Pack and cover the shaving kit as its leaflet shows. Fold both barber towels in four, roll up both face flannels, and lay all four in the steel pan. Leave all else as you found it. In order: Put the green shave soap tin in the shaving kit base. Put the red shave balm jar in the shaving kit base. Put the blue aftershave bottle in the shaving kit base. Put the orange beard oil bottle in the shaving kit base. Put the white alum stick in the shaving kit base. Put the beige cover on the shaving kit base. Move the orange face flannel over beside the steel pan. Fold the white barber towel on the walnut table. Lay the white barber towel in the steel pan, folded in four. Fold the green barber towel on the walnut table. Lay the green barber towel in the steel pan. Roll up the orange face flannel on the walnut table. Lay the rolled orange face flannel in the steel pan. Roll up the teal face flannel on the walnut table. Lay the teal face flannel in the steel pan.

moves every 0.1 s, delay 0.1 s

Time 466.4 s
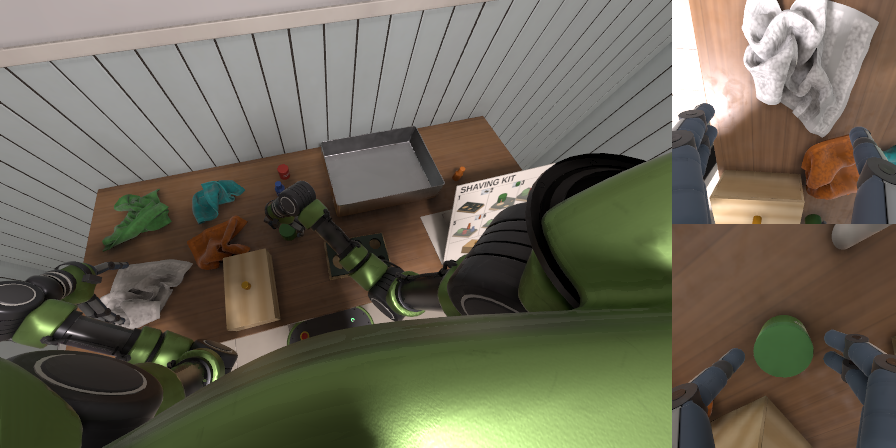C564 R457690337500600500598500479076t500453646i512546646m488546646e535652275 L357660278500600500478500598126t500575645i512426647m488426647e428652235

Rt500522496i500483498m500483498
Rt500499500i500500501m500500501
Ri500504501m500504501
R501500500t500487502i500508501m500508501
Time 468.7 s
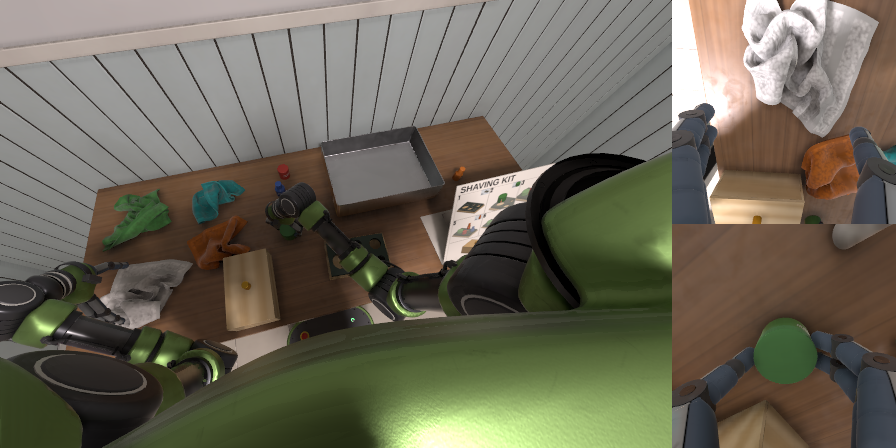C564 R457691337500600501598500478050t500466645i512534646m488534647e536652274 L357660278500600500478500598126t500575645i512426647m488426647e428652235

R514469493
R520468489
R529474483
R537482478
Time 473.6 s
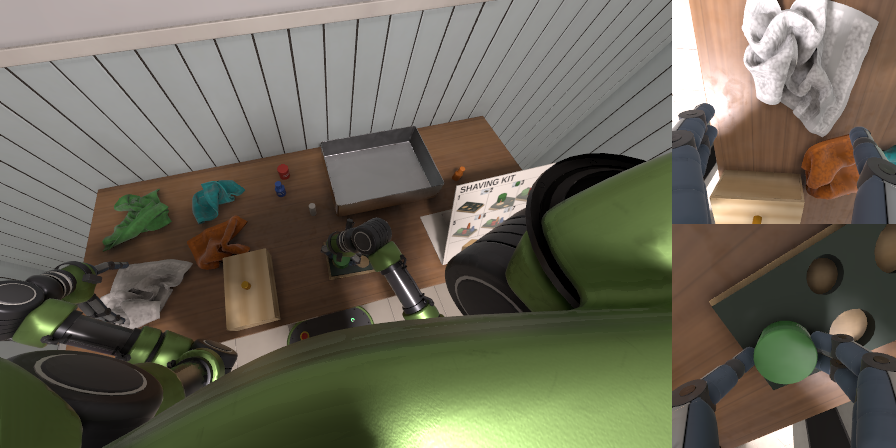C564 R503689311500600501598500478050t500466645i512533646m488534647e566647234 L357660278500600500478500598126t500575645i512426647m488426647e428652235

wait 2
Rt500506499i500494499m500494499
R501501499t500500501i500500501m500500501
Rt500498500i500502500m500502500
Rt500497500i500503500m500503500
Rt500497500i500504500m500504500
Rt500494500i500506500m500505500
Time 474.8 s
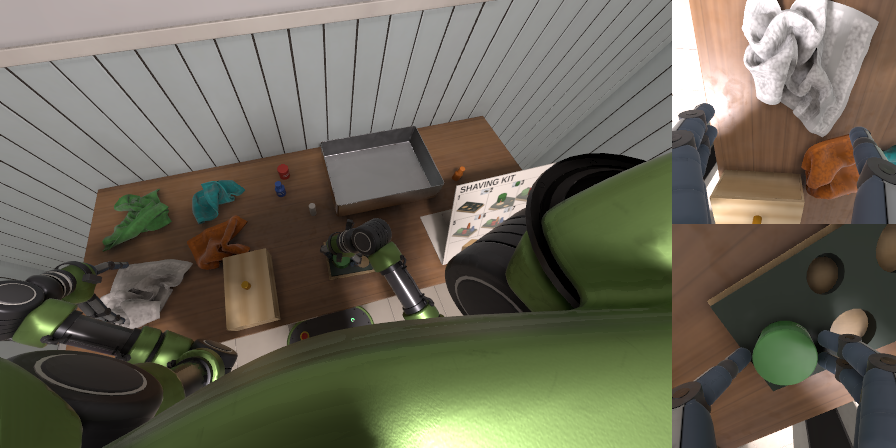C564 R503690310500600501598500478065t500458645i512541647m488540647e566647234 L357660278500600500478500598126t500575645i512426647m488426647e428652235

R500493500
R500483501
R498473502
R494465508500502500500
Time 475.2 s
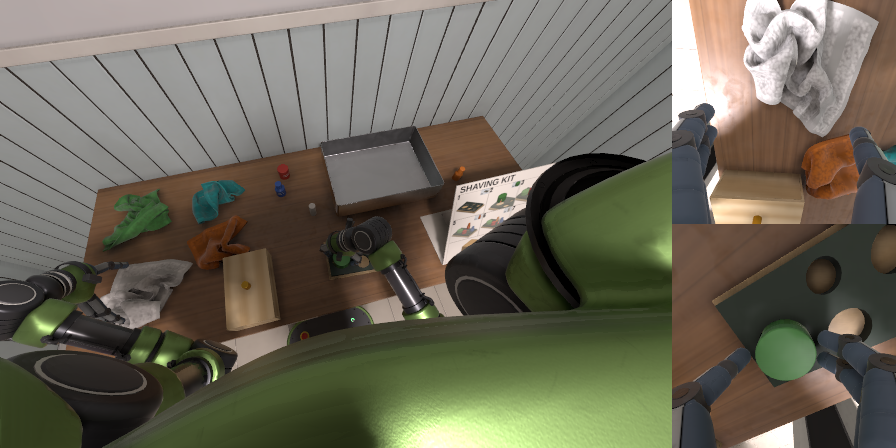C564 R503686311500600501598500478065t500458645i512541647m488540647e565647235 L357660278500600500478500598126t500575645i512426647m488426647e428652235

R488462516500504500500
R480465526500506501500
R474470534500508500500
R469474541500509500500
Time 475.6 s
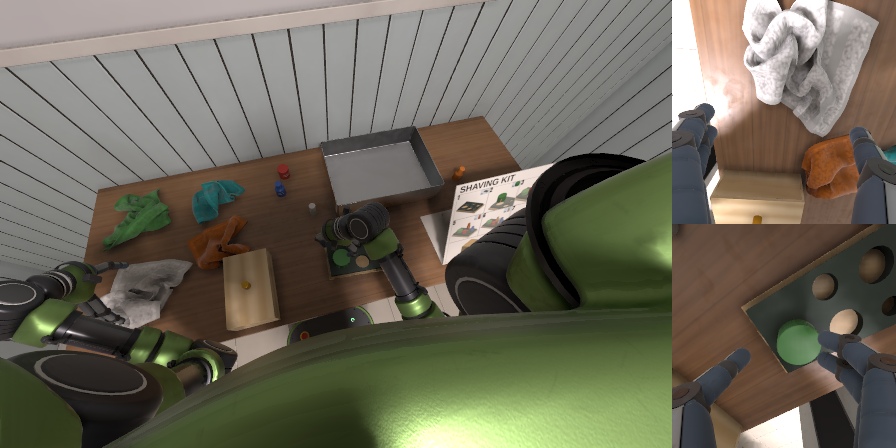C564 R498675318500600501596500473065t500458645i512541647m488540647e559651246 L357660278500600500478500598126t500575645i512426647m488426647e428652236

R466477544500509500500
R466481546500508500500
R466485548500507500500
R467490549500505501500
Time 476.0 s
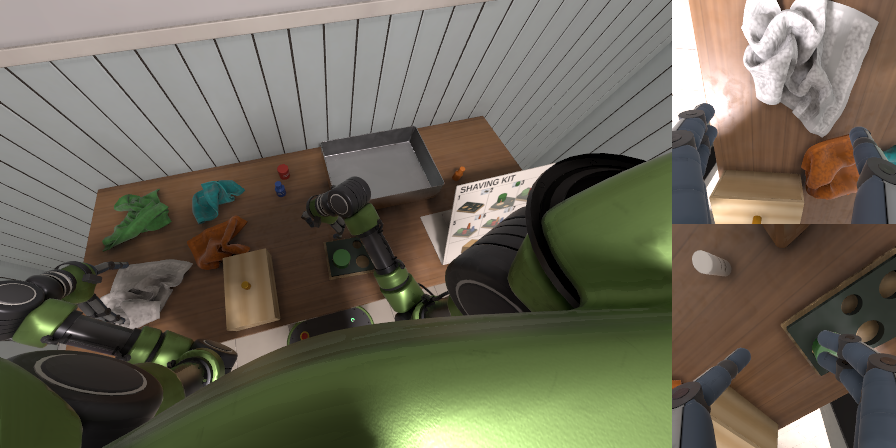C564 R489669330500600500594500465065t500458645i512541647m488540647e551653259 L357660278500600500478500598126t500575645i512426647m488426647e428652235

R468494551
R468497552
R468499553
R469501553
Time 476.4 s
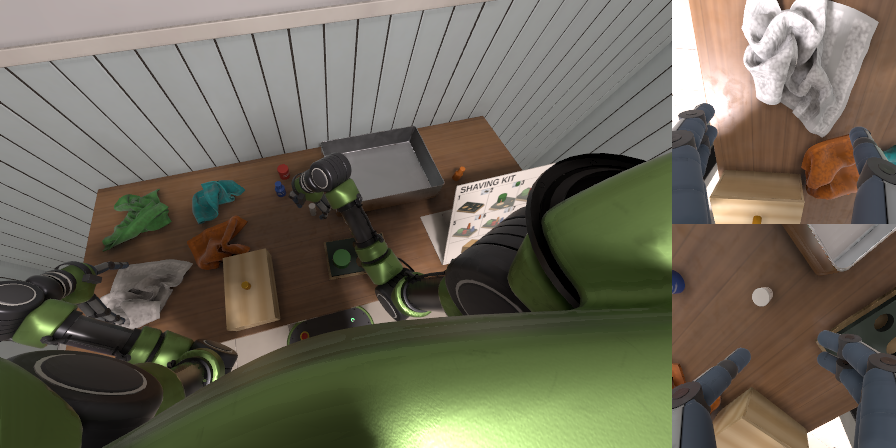C564 R477668348500600500592500462065t500458645i512541647m488540647e537651278 L357660278500600500478500598126t500575645i512426647m488426647e428652235

R469501553
R469501553
R469501553
R469501552
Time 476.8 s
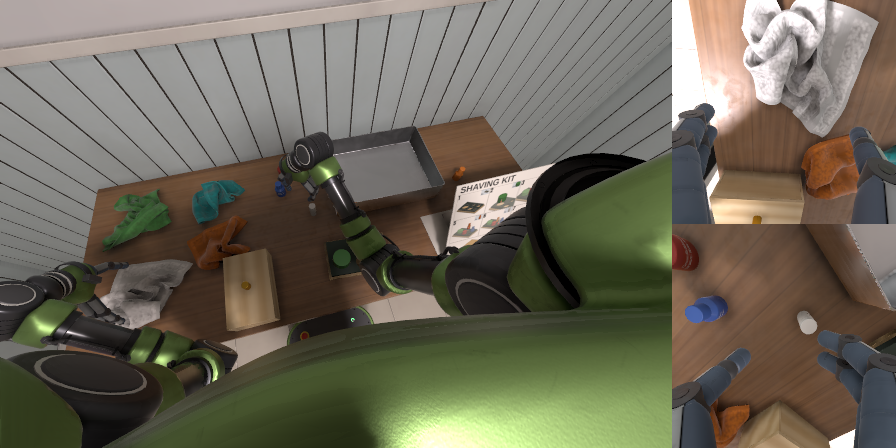C564 R467669365500600500592500462065t500458645i512541647m488541647e528646292 L357660278500600500478500598126t500575645i512426647m488426647e428652235

R470501552
R470502552
R471503553
R472507553
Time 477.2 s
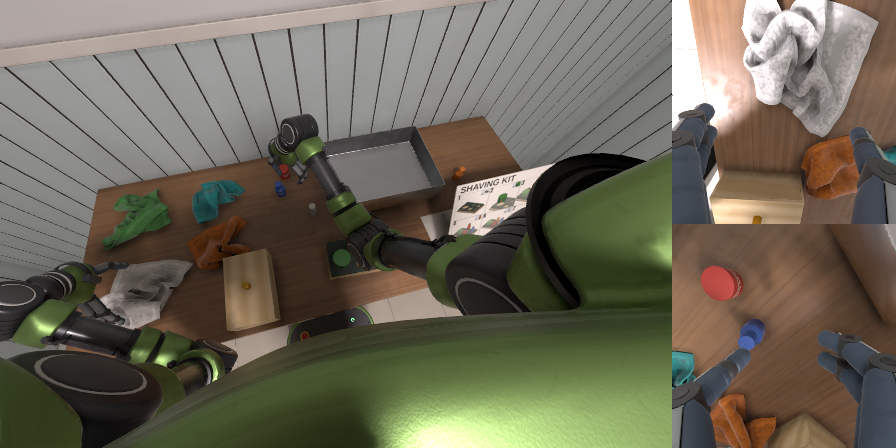C564 R457670382500600500592500462065t500458645i512541647m488541647e519638306 L357660278500600500478500598126t500575645i512426647m488426647e428652235

R475511551
R479513546
R483514540
R488511529
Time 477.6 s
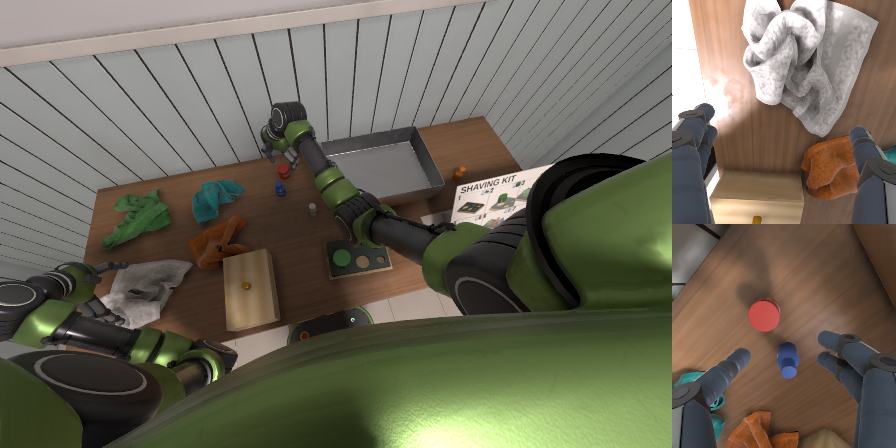C564 R450673395500600499592500462065t500458645i512541647m488541647e514629315 L357660278500600500478500598126t500575645i512426647m488426647e428652235

R493507519
hold
R500501504
hold
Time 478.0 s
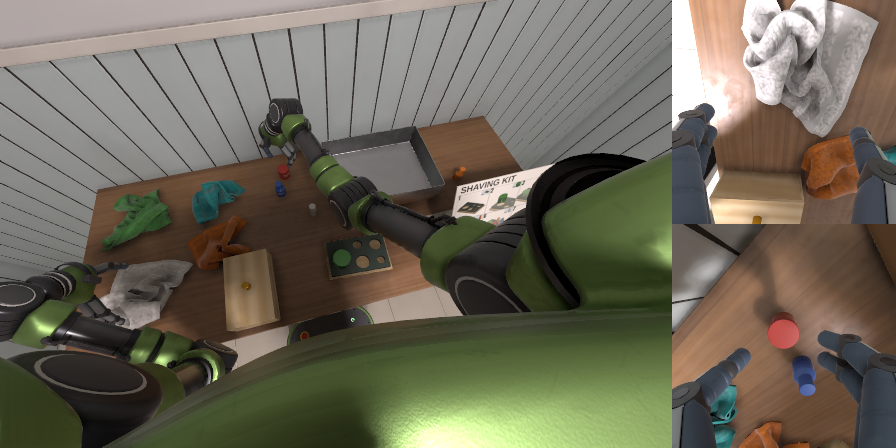C564 R447675402500600500592500462065t500458645i512541647m488541647e510622322 L357660278500600500478500598126t500575645i512426647m488426647e428652235

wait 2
R501503499
R501507498
R500515498
R500522498
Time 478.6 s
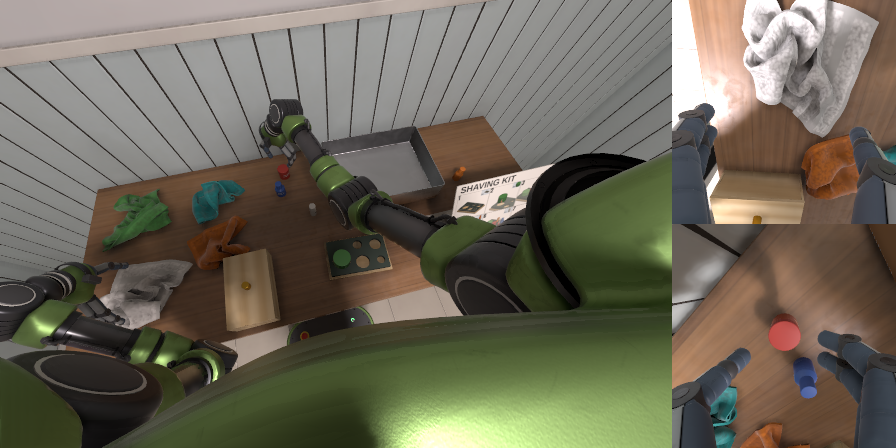C564 R447677402500600500592501462065t500458645i512541647m488541647e510622322 L357660278500600500478500598126t500575645i512426647m488426647e428652235

R500526498t500504500i500497500m500497500
R501527498
R501525498t500503500i500498500m500498500
R502522498t500507499i500494499m500494499
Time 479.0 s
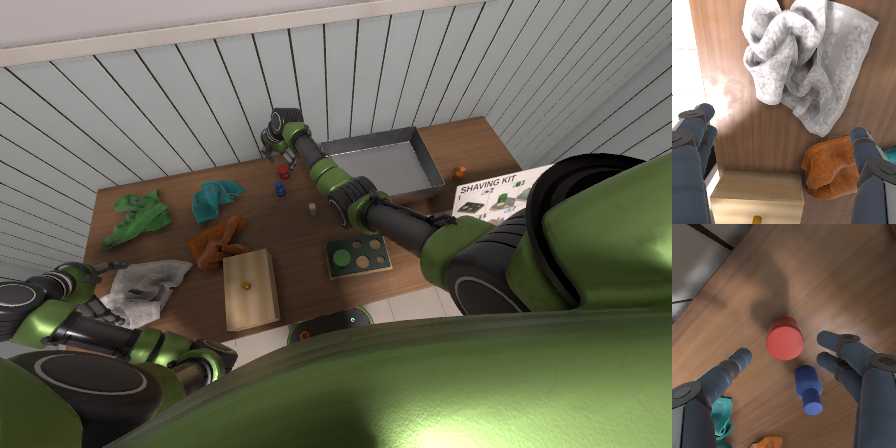C564 R447685402500600500592500462060t500461645i512539647m488539647e510622322 L357660278500600500478500598126t500575645i512426647m488426647e428652235

R501516499t500502500i500498500m500498500
R501511499t500507499i500494499m500494499
Rt500498500i500500501m500501500
Rm500501500
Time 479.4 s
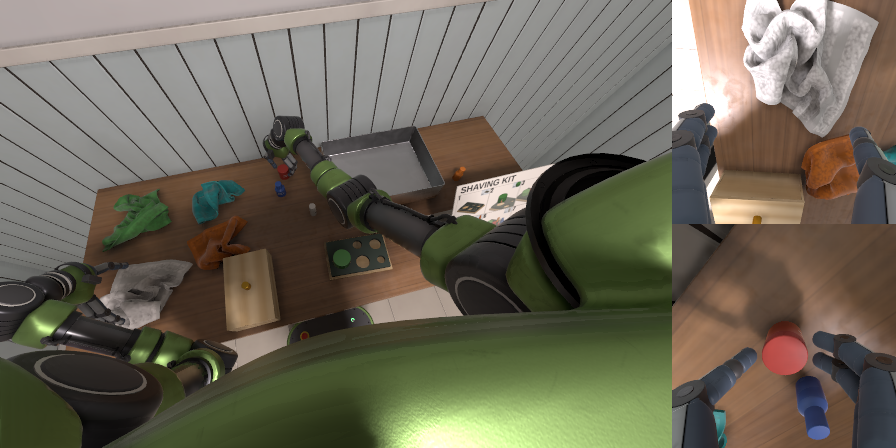C564 R447690401500600500592500462051t500466645i512535646m488534646e510621322 L357660278500600500478500598126t500575645i512426647m488426647e428652235

Rt500497501
Ri500501500
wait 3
R502499499
hold
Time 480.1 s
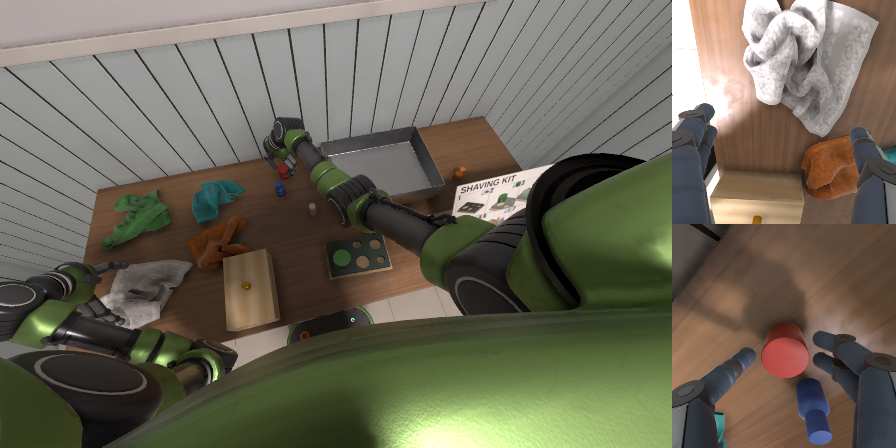C564 R447691401500600500592501462056t500463646i512536647m488536646e510621322 L357660278500600500478500598126t500575645i512426647m488426647e428652235

R502498499
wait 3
Rt500504500i500496500m500496500
Rt500512500i500488500m500488500
Rt500512500i500488500
Rt500513500i500488500m500488500
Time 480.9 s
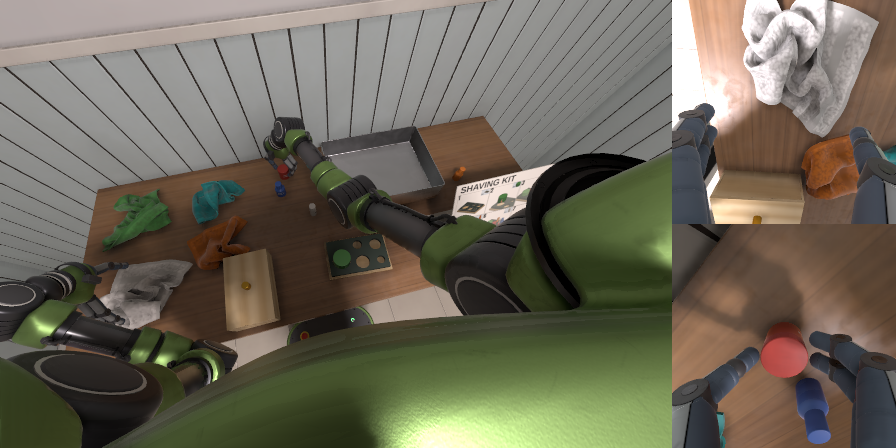C564 R447691401500600500592501462039t500472646i512528647m488528647e510621322 L357660278500600500478500598126t500575645i512426647m488426647e428652235

Rt500501499i500499499m500501500
Rt500505498i500497499m500497499
Rt500510496i500493497m500493498
Rt500513496i500490497m500490497
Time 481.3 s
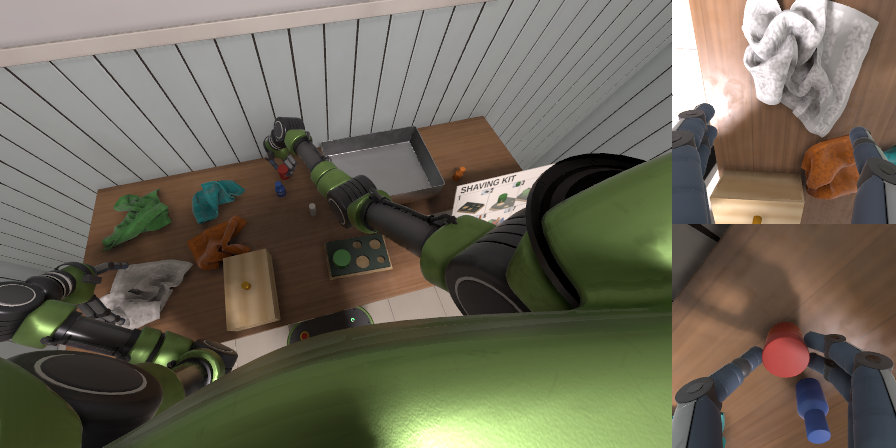C564 R447691401500600500592500462037t500473645i512527647m488528647e510621322 L357660278500600500478500598126t500575645i512426647m488426647e428652235

hold
Rt500513496i500489497m500489497
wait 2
R502496499
R502492498
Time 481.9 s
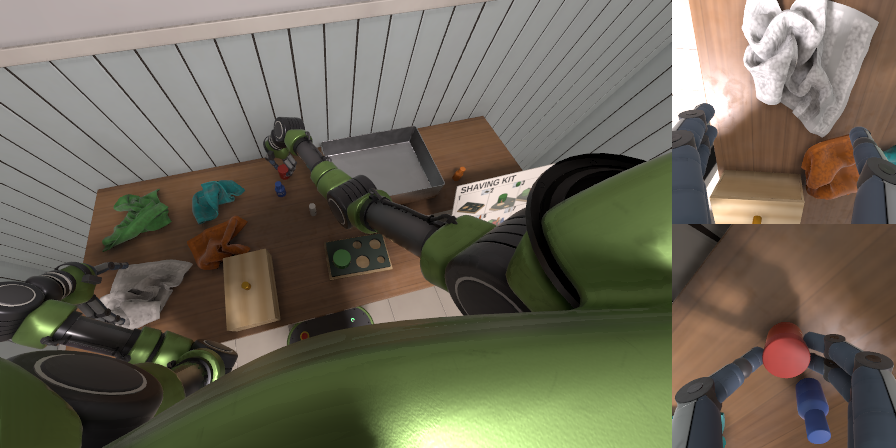C564 R447691401500600500592501462036t500474645i512527646m488527646e510621322 L357660278500600500478500598126t500575645i512426647m488426647e428652235

R503481497
R504469496
R506458493
R509453488500501500500
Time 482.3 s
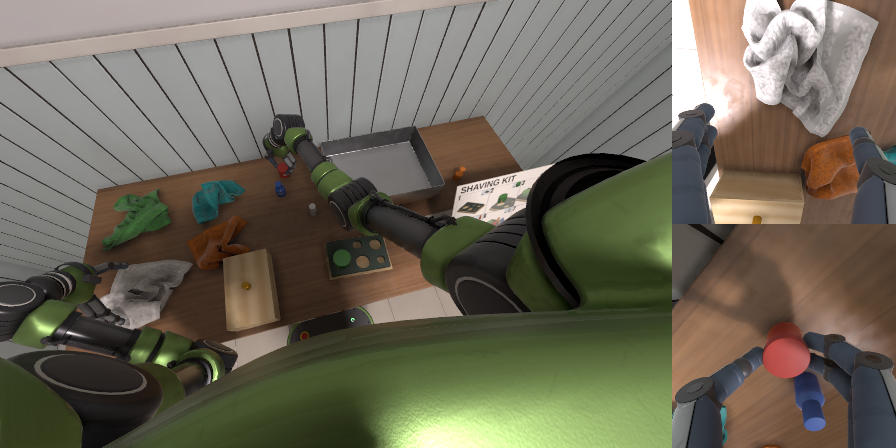C564 R448685401499600501592501462036t500474645i512527646m488527646e511624320 L357660278500600500478500598126t500575645i512426647m488426647e428652235

R514457480500502500500
R520464472500503499500
R527475463499503499500
R532483456499504499500
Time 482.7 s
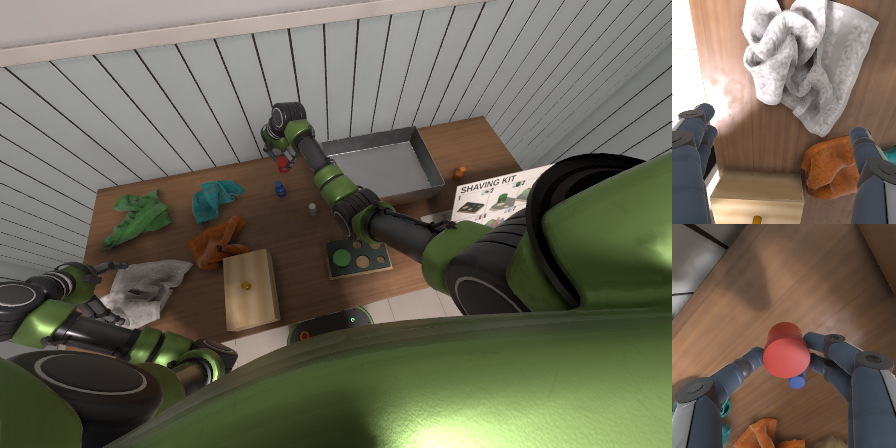C564 R452672395500600501592501460036t500474645i512527646m488527646e515631314 L357660278500600500478500598126t500575645i512426647m488426647e428652235

R536490451499505500500
R537493449499505500500
R538494448499505500500
R538495448499505500500
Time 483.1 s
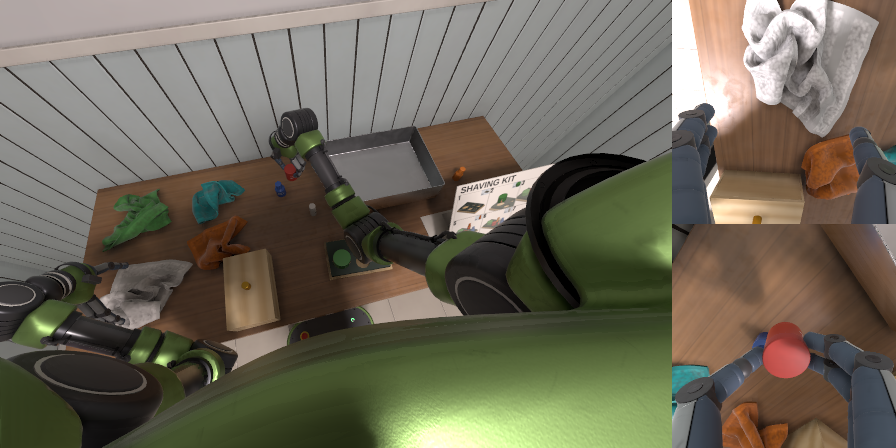C564 R460669382499600501590501456036t500474645i512527646m488527646e521639304 L357660278500600500478500598126t500575645i512426647m488426647e428652235

R538495448500505500500
R539495448500505499500
R539495448499506499500
R539496448499506499500
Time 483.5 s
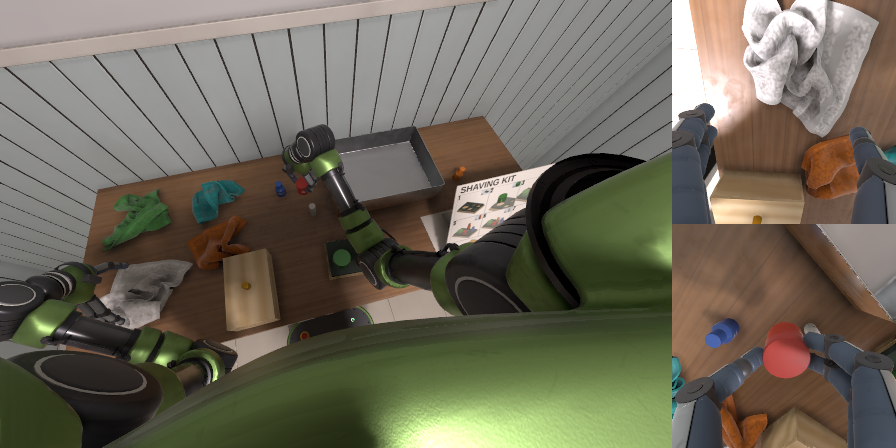C564 R473667364499600501587501451036t500474645i512527646m488527646e532649287 L357660278500600500478500598126t500575645i512426647m488426647e428652235

R539498449499506500500
R540501449499507500500
R541503451499507500500
R542505452499508500500t500512497
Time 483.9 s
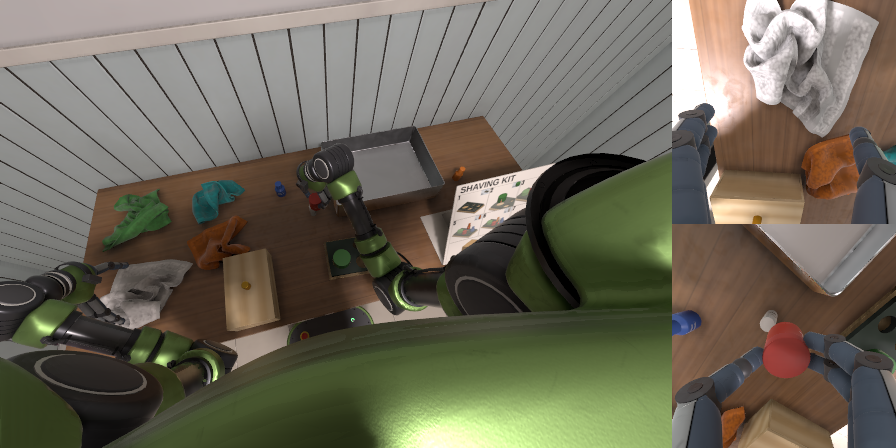C564 R485666349499600501583501444036t500474645i512527646m488527646e542653272 L357660278500600500478500598126t500575645i512426647m488426647e428652235

R543506453500508499500
R543507453500509499500
R544507453500509499500
R544507453500509500500
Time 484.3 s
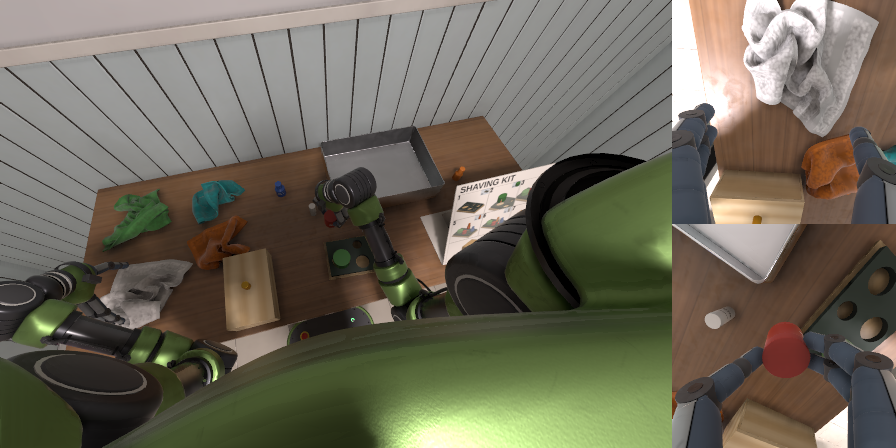C564 R498668334500600501578501437036t500474645i512527646m488527646e553653255 L357660278500600500478500598126t500575645i512426647m488426647e428652235

R543507453499509500500
R542509454499509500500
R540513457500508500500
R536519462500507500500
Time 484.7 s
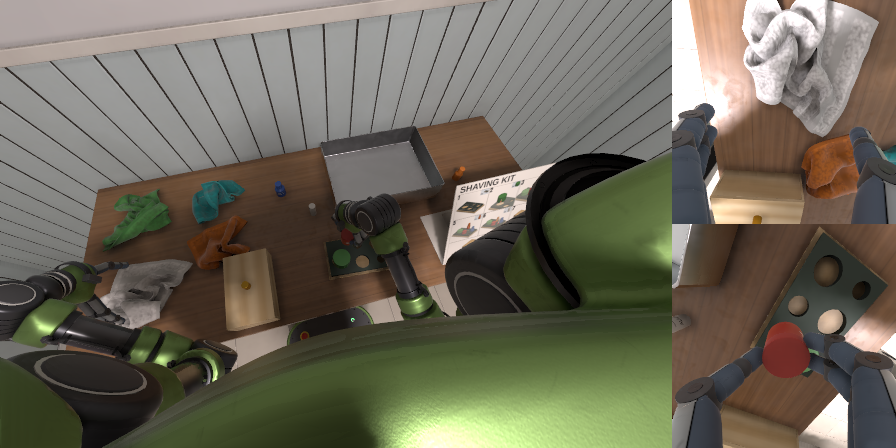C564 R510671322499600500572501431036t500474645i512527646m488527646e560649239 L357660278500600500478500598126t500575645i512426647m488426647e428652235

R528524469
R521527477500503499500
R513524485
R508518491
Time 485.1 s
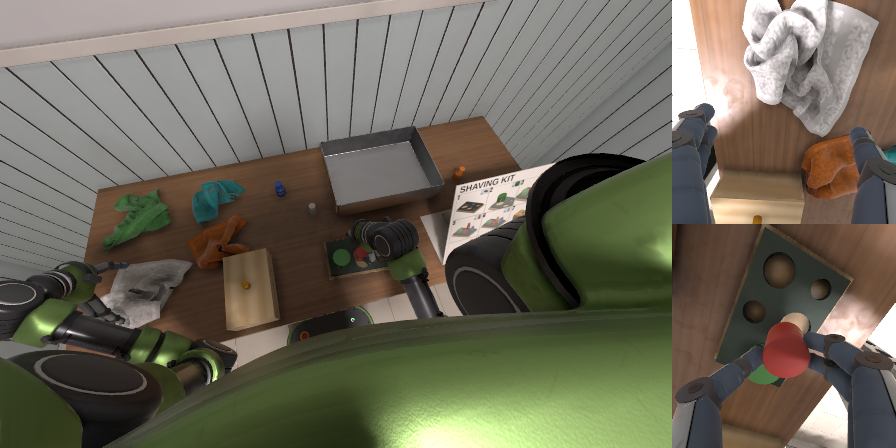C564 R519677311499600500568501426036t500474645i512527646m488527646e566642222 L357660278500600500478500598126t500575645i512426647m488426647e427652236

R504510496
hold
hold
hold
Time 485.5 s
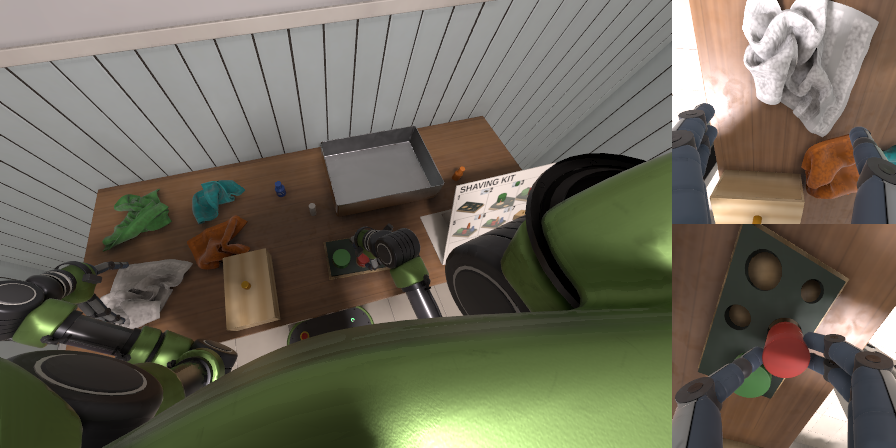C564 R521682309500600500567500426036t500474645i512527646m488527646e568639218 L357660278500600500478500598126t500575645i512426647m488426647e428652236

hold
hold
hold
R500500500
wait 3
R501500500
R501501500
hold
R501502501
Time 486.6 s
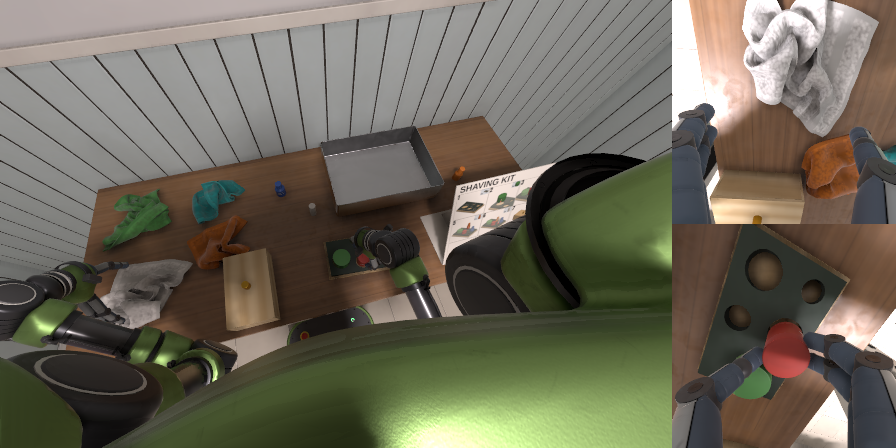C564 R521682309500600500567500426036t500474645i512527646m488527646e568639218 L357660278500600500478500598126t500575645i512426647m488426647e428652236

R501503501
R501504501
R500505500
R500507500
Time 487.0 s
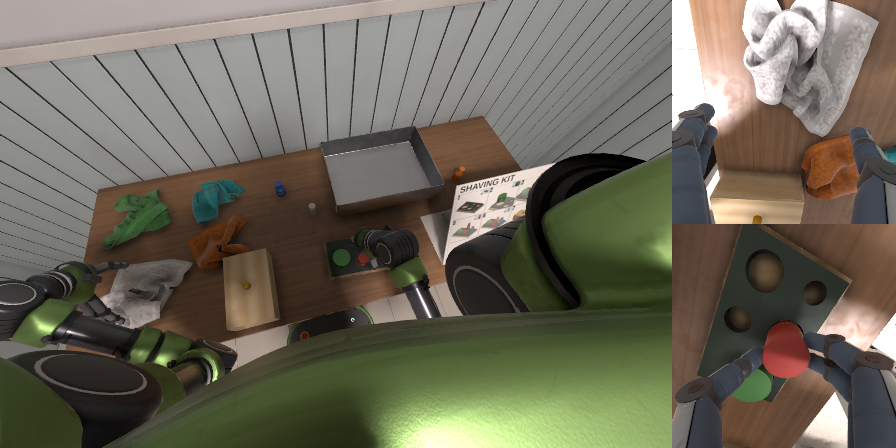C564 R521684310500600501567500426036t500474645i512527646m488527646e567640218 L357660278500600500478500598126t500575645i512426647m488426647e428652236

R501508499
R501509499
R501509499
R501509500
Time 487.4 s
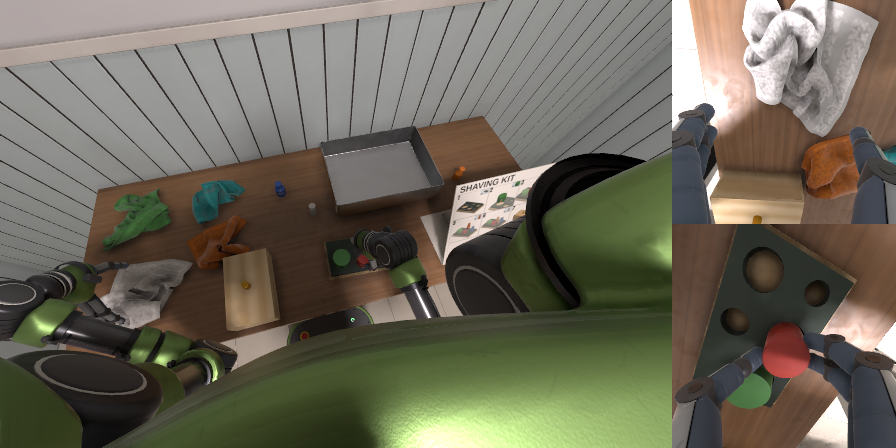C564 R521686310500600501567500426036t500474645i512527646m488527646e567639218 L357660278500600500478500598126t500575645i512426647m488426647e428652236

R501507499
R501505500
R500503500
hold
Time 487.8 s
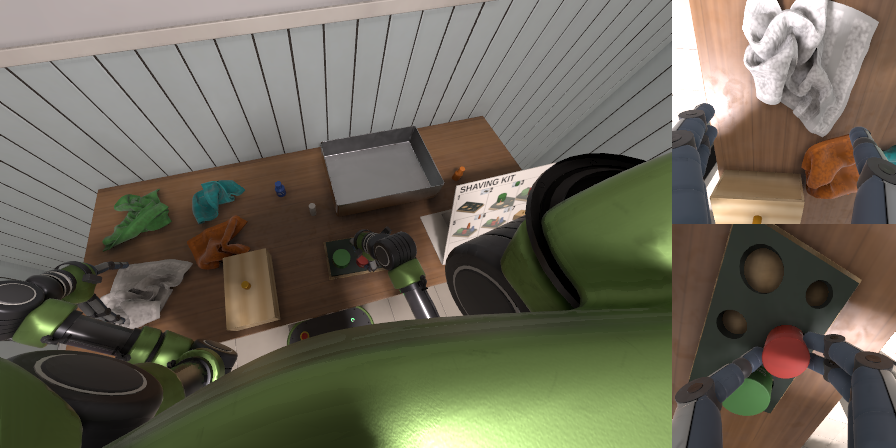C564 R521688310500600500567500426036t500474645i512526646m488527646e567639218 L357660278500600500478500598126t500575645i512426647m488426647e428652236

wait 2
R501501499t500506499i500495499m500494499
Rt500500501i500499500m500499500
R501500499t500498500i500501500m500501500
Rt500498500i500503500m500503500
Rt500497499i500504500m500504500
Rt500494500i500506500m500506500
Rt500494500m500504500
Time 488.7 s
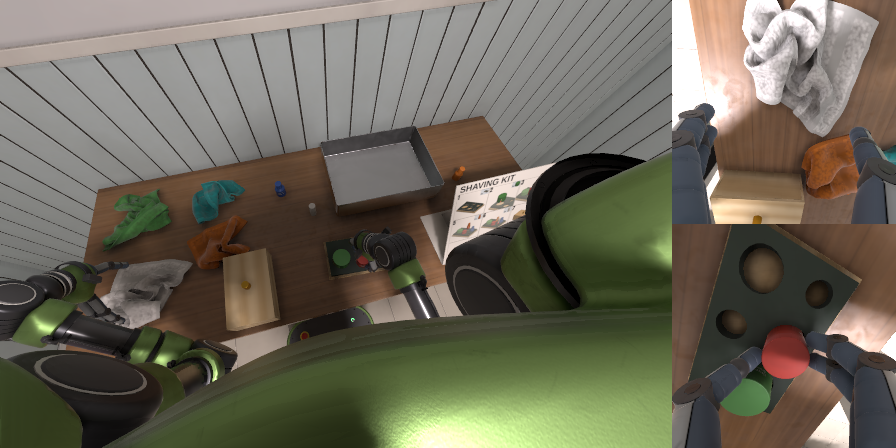C564 R521688310500600500567500426043t500470645i512530646m488530646e567639218 L357660278500600500478500598126t500575645i512426647m488426647e428652236

hold
hold
R500497500
R500493500t500499500i500502500m500502500
R500483501
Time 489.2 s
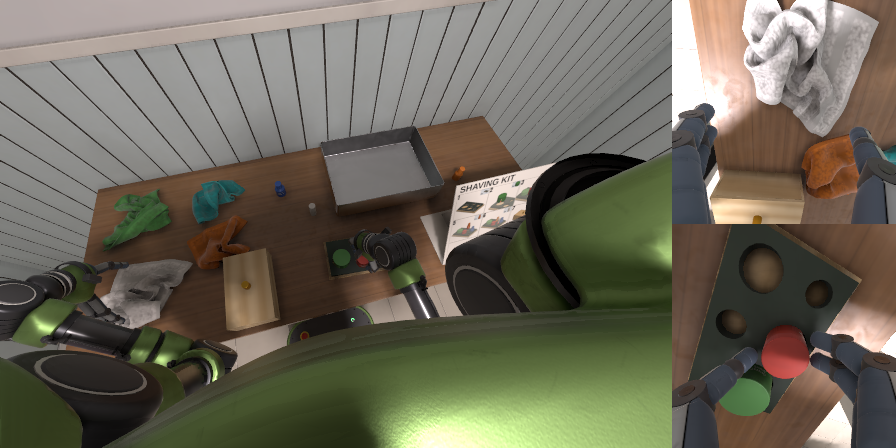C564 R521688310500600500567500426051t500465645i512534646m488533646e567639218 L357660278500600500478500598126t500575645i512426647m488426647e428652236

R498474502t500498500m500503500
R492468506500498500500
R485466512500496500500
R475470520500493500500
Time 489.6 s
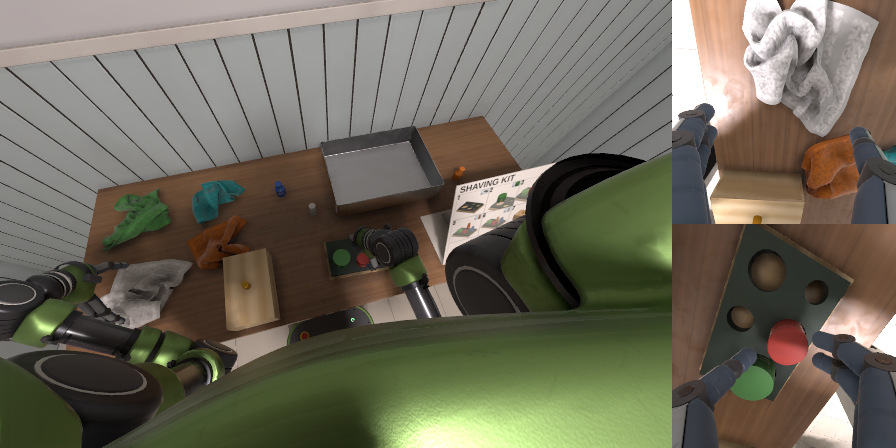C564 R520681311500600501568500426054t500464645i512535646m488535646e567640220 L357660278500600500478500598126t500575645i512426647m488426647e428652236

R467476527500491500500
R460481532500490500500
R457484535499489500500
R455486536499489501500
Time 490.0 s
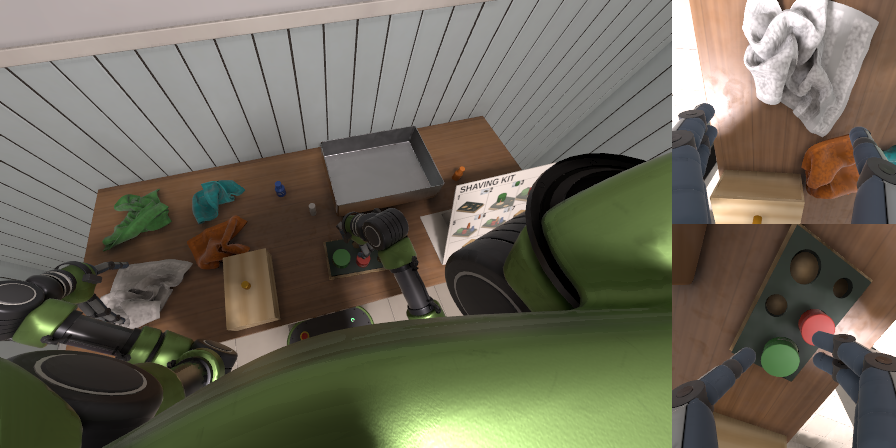C564 R511673318500600501574500432055t500463645i512535646m488536646e563648235 L357660278500600500478500598126t500575645i512426647m488426647e427652236

R455486537500489501500
R455488537500490501500
R455490537500490500500
R456493538500491500500
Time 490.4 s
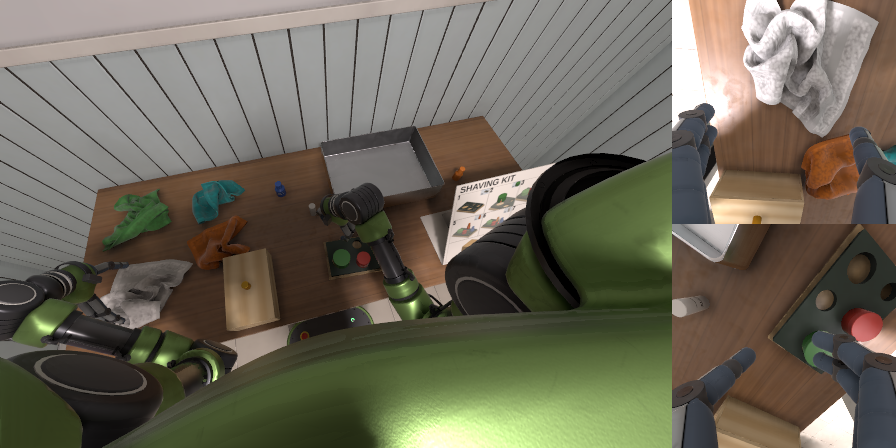C564 R495669331500600500582500442055t500463645i512535646m488536646e550653259 L357660278500600500478500598126t500575645i512426647m488426647e428652235

R456496539500492500500
R457498540500493501500
R457500541501494501500
R457501541501494501500
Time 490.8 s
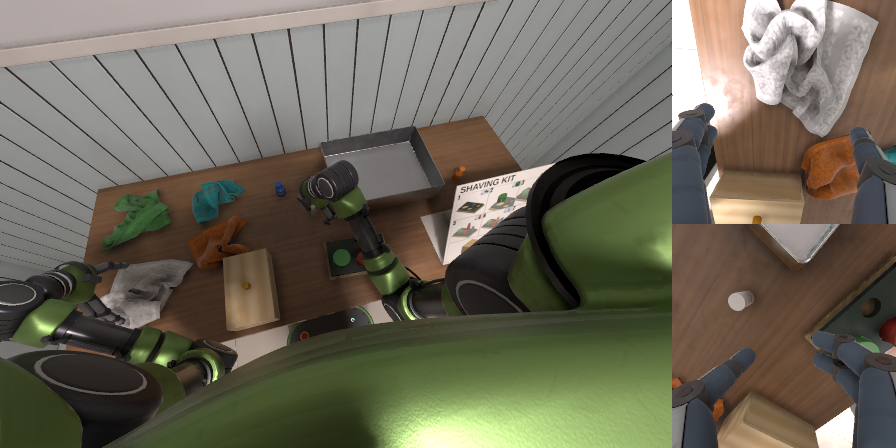C564 R481668343500600500586499450055t500463645i512535646m488536646e539652274 L357660278500600500478500598126t500575645i512426647m488426647e428652235

R457501541501495501500
R457501541501495501500
R457501541500495501500
R457502541500495501500
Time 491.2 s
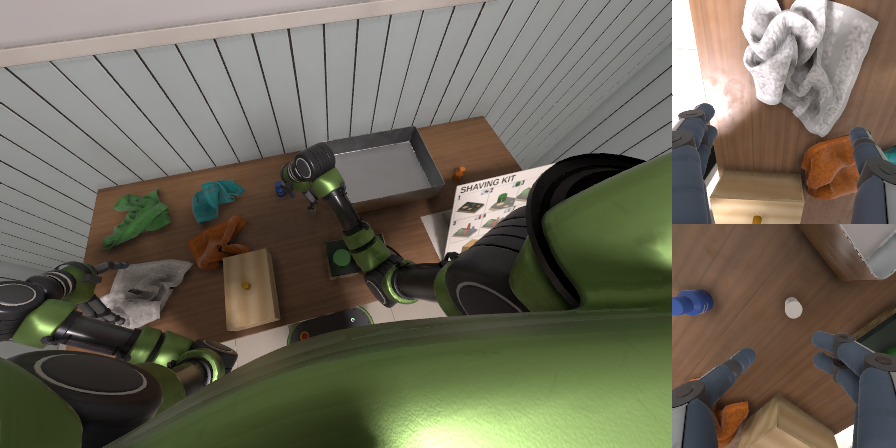C564 R468669357500600500589500455055t500463645i512535646m488536646e529648287 L357660278500600500478500598126t500575645i512426647m488426647e428652235

R458503540501495500500
R461508540501495500500
R464512538
R470516535501497501500
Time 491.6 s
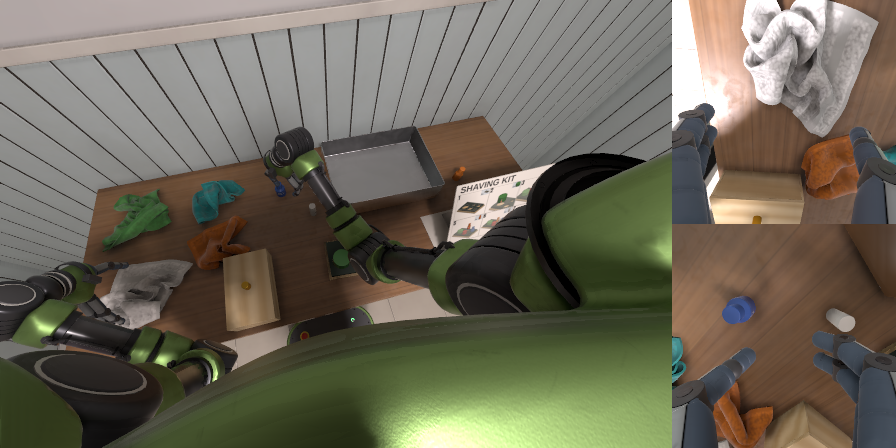C564 R454670369501600500592499460055t500463645i512535646m488536646e519641299 L357660278500600500478500598126t500575645i512426647m488426647e428652235

R476518530
R484515522
R491511514
R496505507
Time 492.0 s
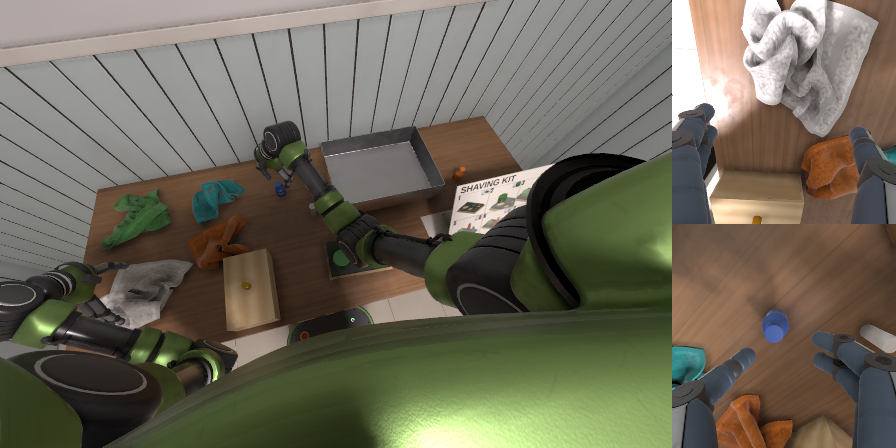C564 R447675378501600500592499462055t500463645i512535646m488536646e515637304 L357660278500600500478500598126t500575645i512426647m488426647e428652235

hold
R500500501
hold
hold
